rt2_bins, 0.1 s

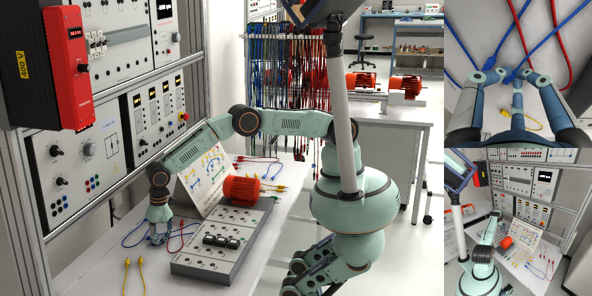R 502 442 15, 3 5 -100, -84 54 0, 5, tips 0 -21 146, 5 1 146, -6 2 147. Base. Camera -196 1634 881, 33 -87 -36, -94 -34 -3

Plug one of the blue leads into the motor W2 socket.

0 128 128 128 128 128 128 241 128 128 128 128 128 128 128 128 128 128 128 128
